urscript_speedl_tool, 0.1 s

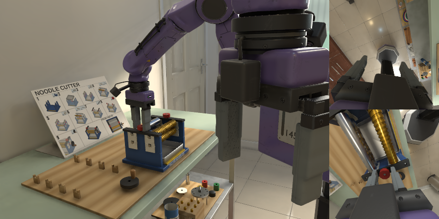R -91 294 893, 0 100 0, 73 0 -68, 38. L 98 138 268, 0 100 0, -46 0 89, 94. Base. Camera 456, -1 26 97, 100 4 0

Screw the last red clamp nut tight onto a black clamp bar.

speedl(in_tool([0.000, 0.000, 0.000, 0.00, -0.01, -2.03]), a=5) # right
rq_move(153) # right
speedl(in_tool([0.000, 0.000, 0.000, 0.00, 0.00, 0.00]), a=5) # left
rq_move(0) # left
set_base([0.000, 0.000, 0.00])
